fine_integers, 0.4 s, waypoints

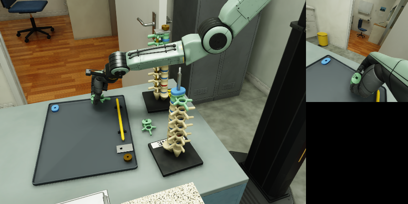R 726 -286 59, 34 1 -94, 2 -100 0, 20, tips 19 29 149, 20 84 150, 8 53 77, -14 51 68. Base. Camera 766 610 686, -26 -75 -60, -95 32 0
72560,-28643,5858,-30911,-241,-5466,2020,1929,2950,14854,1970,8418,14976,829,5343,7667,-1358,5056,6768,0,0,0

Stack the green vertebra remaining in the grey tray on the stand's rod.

72548,-28649,13715,-30913,-243,-5454,567,2034,4425,14548,2169,6941,14667,831,5348,7654,-1356,5059,6752,3,0,-5
